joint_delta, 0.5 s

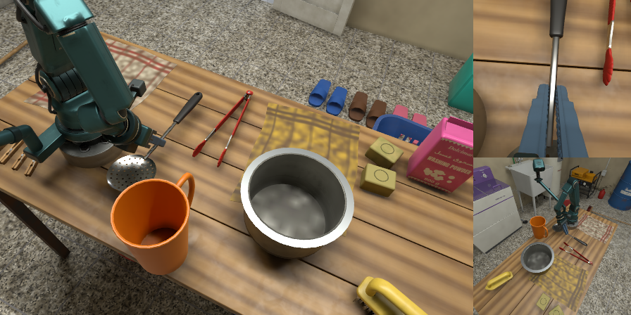R joints 17 15 136 44 48 38, 158 48 51, 2 54 -84, 100 -2 0, 8. Camera 492 -322 639, -20 56 -80, 90 42 7

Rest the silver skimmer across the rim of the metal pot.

R399392288428650892492
